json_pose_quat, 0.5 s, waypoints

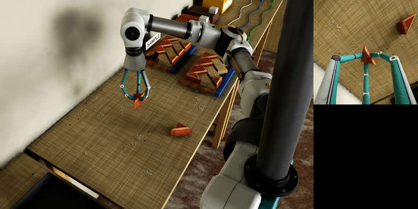R 562 -256 107, 0 0 -100, -48 88 0, 27, tips 0 -18 200, 19 12 201, -17 11 201. Base. Camera 50 309 774, 43 -59 -69, -81 -59 0
{"arm": {"position": [0.562, -0.256, 0.107], "rotation": [0.000, -0.247, 0.969, 0.001], "gripper": 0.027, "thumb": [0.000, -0.018, 0.200], "index": [0.019, 0.012, 0.201], "middle": [-0.017, 0.011, 0.201]}, "base": [0.000, 0.000, 0.000]}

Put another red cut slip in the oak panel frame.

{"arm": {"position": [0.496, -0.459, 0.107], "rotation": [-0.004, -0.270, 0.963, -0.002], "gripper": 0.014, "thumb": [0.000, -0.003, 0.195], "index": [0.003, 0.000, 0.196], "middle": [-0.001, 0.001, 0.195]}}
